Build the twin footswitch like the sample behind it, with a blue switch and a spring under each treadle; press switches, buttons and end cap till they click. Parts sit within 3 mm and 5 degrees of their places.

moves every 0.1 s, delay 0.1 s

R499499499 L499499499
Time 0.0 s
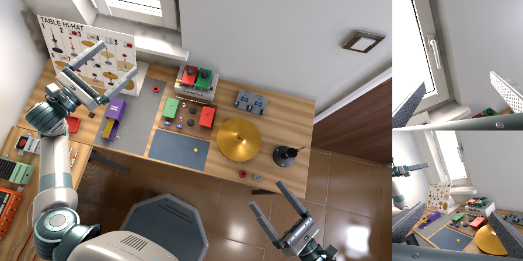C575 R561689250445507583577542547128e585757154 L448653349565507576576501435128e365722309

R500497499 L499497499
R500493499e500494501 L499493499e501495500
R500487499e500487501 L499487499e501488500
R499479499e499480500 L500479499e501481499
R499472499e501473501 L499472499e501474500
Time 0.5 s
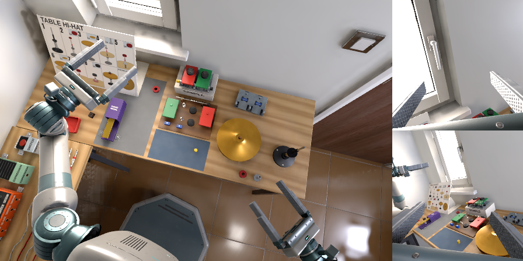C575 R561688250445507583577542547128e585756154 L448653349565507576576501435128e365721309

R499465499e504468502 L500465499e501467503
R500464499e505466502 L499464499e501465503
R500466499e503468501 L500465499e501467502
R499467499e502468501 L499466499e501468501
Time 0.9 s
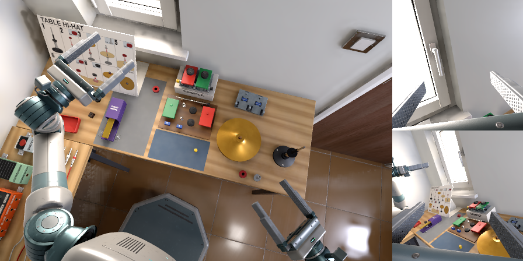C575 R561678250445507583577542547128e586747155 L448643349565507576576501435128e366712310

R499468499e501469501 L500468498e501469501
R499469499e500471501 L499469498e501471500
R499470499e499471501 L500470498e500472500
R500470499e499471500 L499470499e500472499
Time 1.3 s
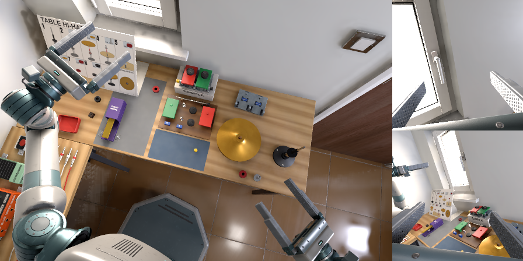C575 R560668250445507583577542547128e587737155 L448633349565507576576501435128e366702310

R500470499e499471500 L500470499e500472499
R500470498e499471500 L499470499e500472499
R499470498e500471501 L499469499e501471500
R499471499e499472501 L499470499e501472500
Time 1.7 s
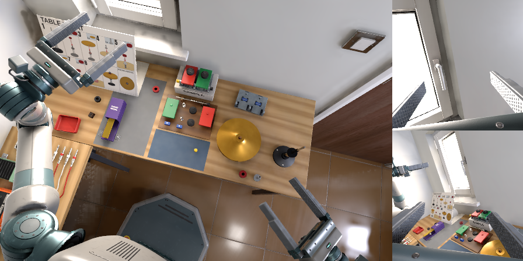C575 R561659250445507583577542547128e586728155 L448624349565507576576501435128e365693310

R499470499e500471501 L499470499e501472500
R500470499e500471501 L500470499e501472500
R500471499e499471500 L500471499e501473499
R500474499e496474499 L500474498e500476497
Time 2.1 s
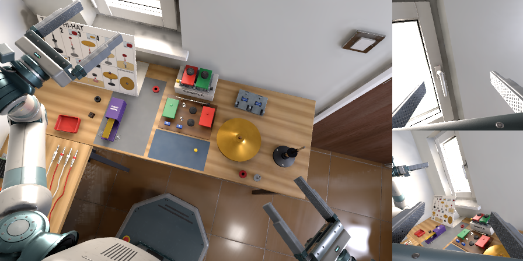C575 R560650250445507583577542547128e586720155 L448615349565507576576501435128e366684310

R499480499e494479499 L499480498e500482496
Le500490496
hold
hold
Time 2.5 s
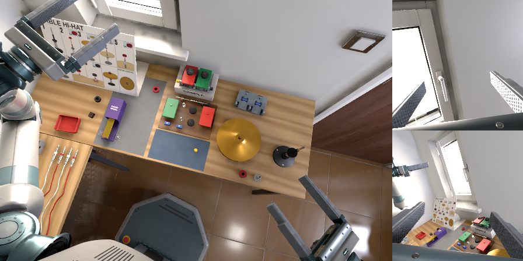C575 R561644250445507583577542547128e585713154 L448608349565507576576501435128e365677309

hold
R500498499 L500498499
hold
hold
B500497502
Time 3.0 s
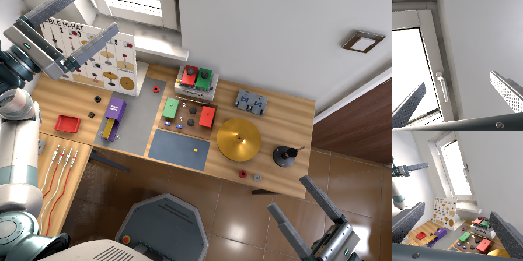C575 R561643251445507583577542547128e585712154 L448608349565507576576501435128e365677309

B501488507
B503474516
B505459525
B506447532
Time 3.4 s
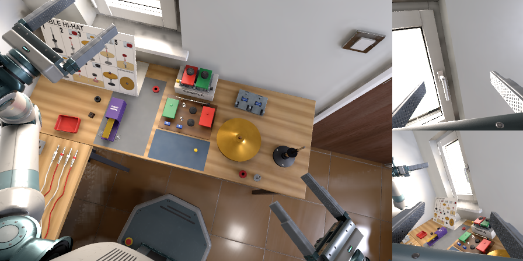C575 R563643252443508582576542549128e589712155 L448608347562507578578501437128e367677305

B507439537
B507436539
B508437538
B507443535
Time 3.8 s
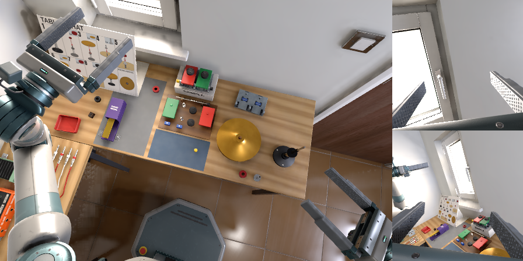C575 R581643254435507575570542557128e613712161 L456608336554507584584502446128e378677288

B506453530
B504466522
B502480512
hold
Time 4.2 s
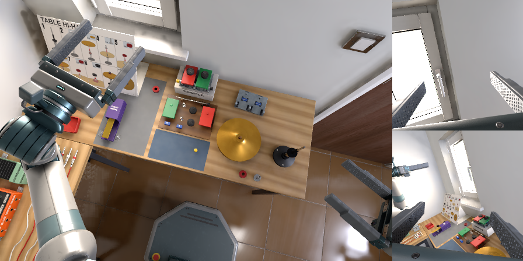C575 R592644258429507570565542563128e634712168 L462608330547507588588502453128e387677274

hold
hold
hold
hold
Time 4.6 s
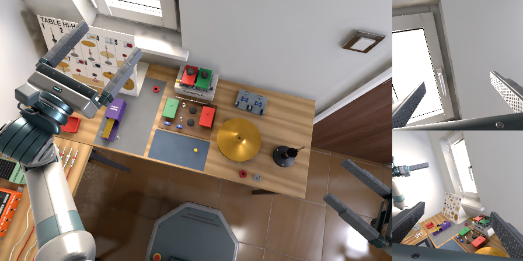C575 R590643258429507570566542563128e635712169 L460608330547507588588501453128e388677273

hold
hold
hold
hold
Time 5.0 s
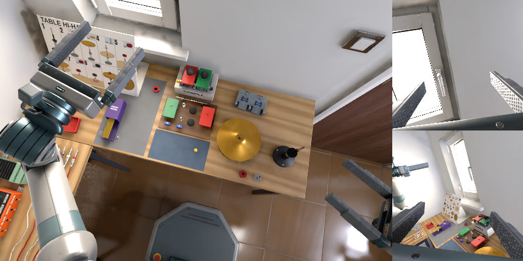C575 R592643258429507570566542563128e635712169 L461608330547507588588501453128e388677273

hold
R498498499501499500500
R495497498502498499500
R490495498504496498500e503497504
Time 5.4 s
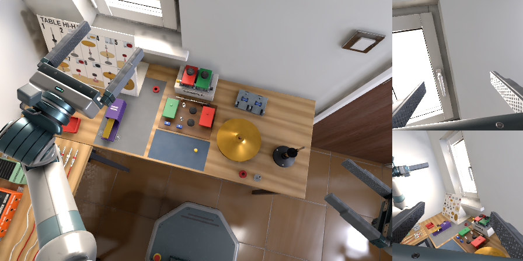C575 R591643258428507570565542563128e635712169 L461608330547507588588501453128e388677273

R484492498506494497500e505495505
R479490497508491497500e507493507
R474487496511489496500e508493510
R470485494513487496500e509492512
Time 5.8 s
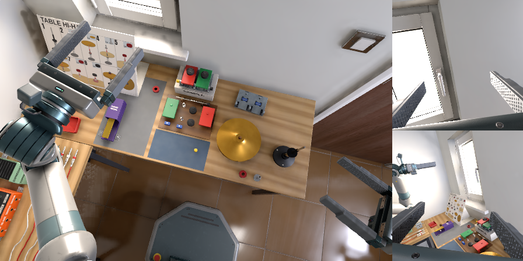C575 R587641258424505565562536570128e637711170 L461608330547507588588501453128e388677273

R466483493515486496500e510490513
R463481491516484496500e512488514
R461480489518483497500e512486515
R460479487519482497500e514485516
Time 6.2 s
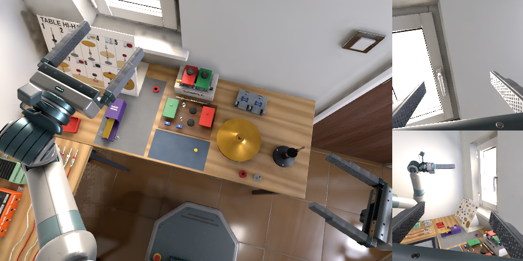C575 R576636256415500553552521583128e640708174 L461608330547507588588501453128e388677274

R459479485520482499500e513484517
R459479484521483500500e514482517
R460479484521483502500e514481517
R462480484521484503500e515479517
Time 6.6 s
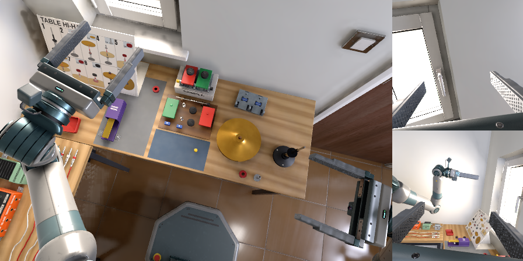C575 R564630252407492535535502594128e644703179 L461608330547507588588501453128e388677273

R464480485520486504500e516477517
R466482488519488506500e516476516
R469483491517491507500e516474515
R472486495516493508500e516473514
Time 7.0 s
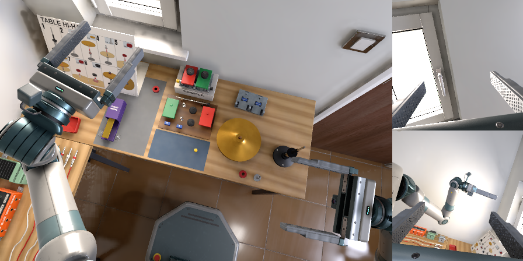C575 R552624248403482518521483596128e649696184 L461608330547507588588501453128e388677273

R475489500514496507500e516472513
R477494506512500507500e516471511
R480499512510503506500e516471509
R482505517509507505500e516470507
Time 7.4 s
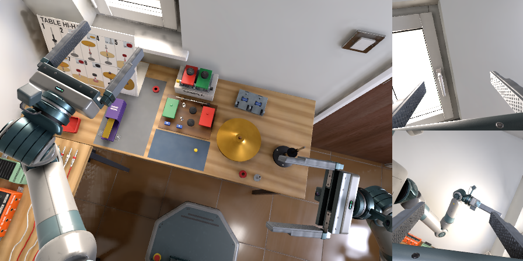C575 R544621249404473510519470594128e654687188 L461608330547507588588501453128e388677273

R485510523506509504500e516470506
R488509530502512504500e514469508
R492506538495514504500e513468511
R495506546489515503500e512467514
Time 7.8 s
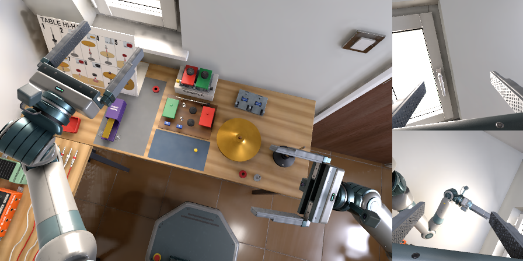C575 R540623256407467517529466590128e659679190 L461608330547507588588501453128e388677274

R497512550484517501500e510467515
R499523553482517498500e509467515
R501535551480518494500e508469512
R503547548479517489500
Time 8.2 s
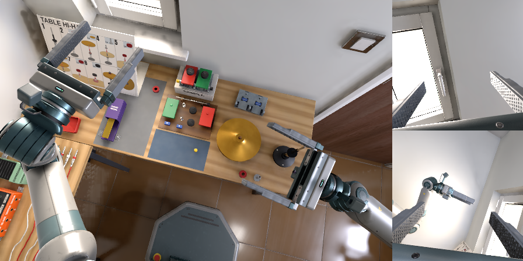C575 R539626270412468534542478588128e662669194 L461608330547507588588501453128e388677274

R506557542478517486500e507469509
R509564535478515483500e508469507
R512569527479514481500e507472505
R515572519479511479500e506471505
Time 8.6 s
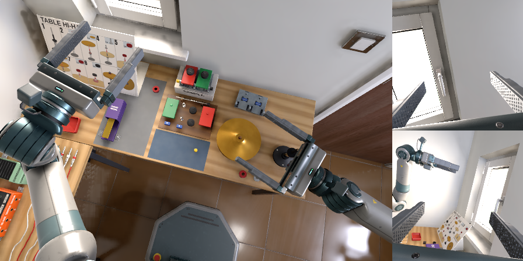C575 R541644285418491556557493582128e664660197 L461608330547507588588501453128e388677273

R518572510480509478500e505473503
R519571502480507478500e505473503
R520567495481505479500e505474502
R520562490482504480500e504478502
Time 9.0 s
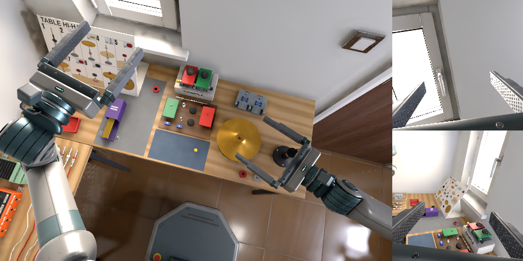C575 R546666289425521563564497577128e666653198 L461608330547507588588501453128e388677273

R521556487483502482500e503481501
R520550484484501484500e502483501
R518543483486500486500
R516536483488500488500
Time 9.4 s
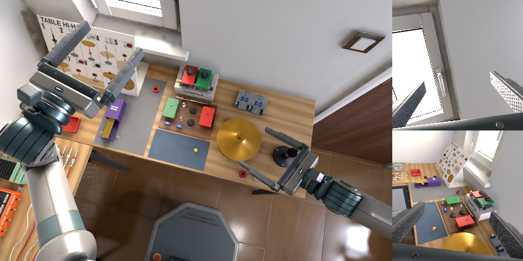C575 R552683285433545559565499576128e667647197 L461608330547507588588501453128e388677273

R513529484490499490500
R511522486492499492500
R508515490494499494500
R505508493
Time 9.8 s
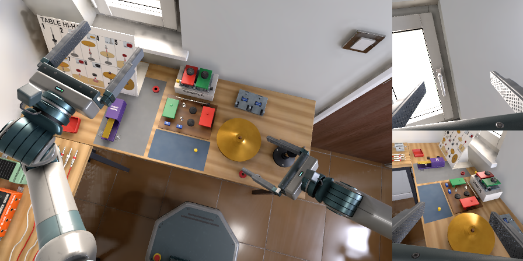C575 R556692281437556553565500576128e667644197 L461608330547507588588501453128e388677273

R502504496
hold
hold
hold
hold
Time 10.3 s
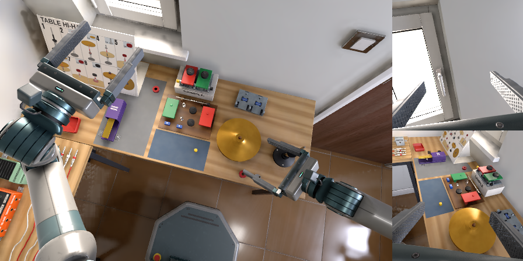C575 R557694280439560551564500577128e668643197 L461608330547507588588501453128e388677273

hold
hold
R499498498
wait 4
Le505503503
Le513507507
Le522511511
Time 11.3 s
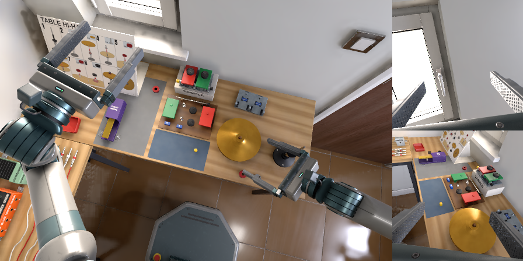C575 R557694280439560551564500577128e668643197 L461608330547507588588501453128e388677273

Le528513513
R500505499500500500460 L506497501502502500483
R500518499500500500460 L518492504506506501500e519510506
R500535498500500500460 L531486507510511501500
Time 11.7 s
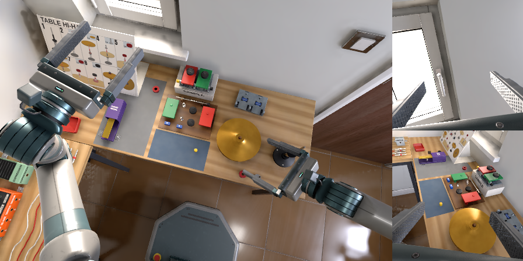C575 R557694280439560551564500577119e668643197 L461608330548507588588502452122e395680277

R500553498500500500460 L542481509513515500500
R500564498500500500460 L550477510516517499500
R500566499500500500476 L555475511518518497500
R500560498 L558473510520518495500
